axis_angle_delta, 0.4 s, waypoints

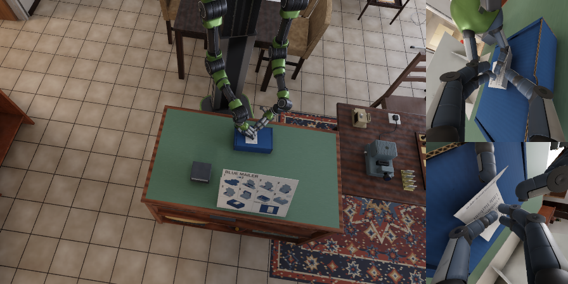R 546 -16 91, 45 57 -69, 41 56 73, 0, tips 0 -7 143, 12 10 147, -12 10 147. L 497 18 116, 50 -82 -29, -54 -3 -84, 24, tips 0 22 146, 12 -19 146, -12 -19 146. Base. Camera 1313 -505 1797, -41 12 -90, 19 98 5

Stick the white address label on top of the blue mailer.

right position: -0.1 -0.1 -0.6; rotation: -0.45 0.89 -0.06 0.3; gripper: 2.1; thumb: 0.0 -2.1 0.6; index: 0.0 0.0 0.0; middle: 0.0 0.0 0.0
left position: -0.8 0.3 -0.1; rotation: -0.18 0.95 -0.24 0.1; gripper: 2.0; thumb: 0.0 -0.5 -0.2; index: 0.0 0.0 0.0; middle: 0.0 0.0 0.0
base: 0.0 0.0 0.0
